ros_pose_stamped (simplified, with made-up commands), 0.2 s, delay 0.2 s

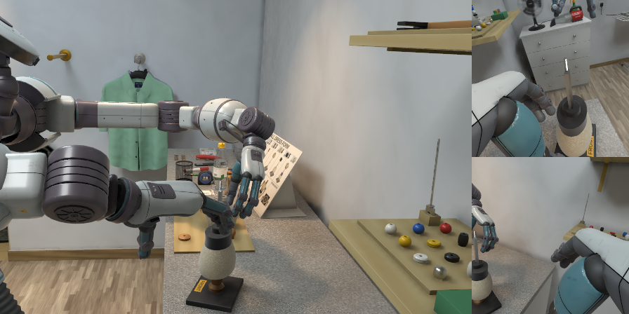R 679 -448 322, 9 52 -85, 88 35 31, 119, tips 21 -14 152, 30 130 154, 6 130 155. L 749 -35 228, -31 -14 -94, -38 93 -1, 65, tips 22 -15 153, 34 -101 155, 9 -100 154. Base. Camera 804 -1164 660, -5 97 -25, 100 7 5
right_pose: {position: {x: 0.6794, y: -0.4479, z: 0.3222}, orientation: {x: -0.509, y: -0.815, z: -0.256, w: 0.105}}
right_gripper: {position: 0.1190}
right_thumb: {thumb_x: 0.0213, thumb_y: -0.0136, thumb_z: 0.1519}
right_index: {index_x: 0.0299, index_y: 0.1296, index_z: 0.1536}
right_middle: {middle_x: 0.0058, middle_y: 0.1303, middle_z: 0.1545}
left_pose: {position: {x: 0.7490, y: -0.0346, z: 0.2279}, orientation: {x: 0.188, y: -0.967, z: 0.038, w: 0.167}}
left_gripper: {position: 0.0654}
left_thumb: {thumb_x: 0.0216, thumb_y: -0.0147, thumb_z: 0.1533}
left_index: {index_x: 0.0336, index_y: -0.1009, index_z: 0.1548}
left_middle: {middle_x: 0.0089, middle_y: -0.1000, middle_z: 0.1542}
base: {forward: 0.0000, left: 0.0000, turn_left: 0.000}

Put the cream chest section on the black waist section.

right_pose: {position: {x: 0.6792, y: -0.4469, z: 0.3234}, orientation: {x: -0.509, y: -0.815, z: -0.255, w: 0.105}}
right_thumb: {thumb_x: 0.0212, thumb_y: -0.0135, thumb_z: 0.1519}
right_index: {index_x: 0.0300, index_y: 0.1295, index_z: 0.1536}
right_middle: {middle_x: 0.0057, middle_y: 0.1302, middle_z: 0.1545}
left_pose: {position: {x: 0.7318, y: 0.0652, z: 0.2185}, orientation: {x: 0.171, y: -0.978, z: 0.026, w: 0.120}}
left_gripper: {position: 0.0552}
left_thumb: {thumb_x: 0.0216, thumb_y: -0.0201, thumb_z: 0.1533}
left_index: {index_x: 0.0336, index_y: -0.0952, index_z: 0.1548}
left_middle: {middle_x: 0.0089, middle_y: -0.0964, middle_z: 0.1542}
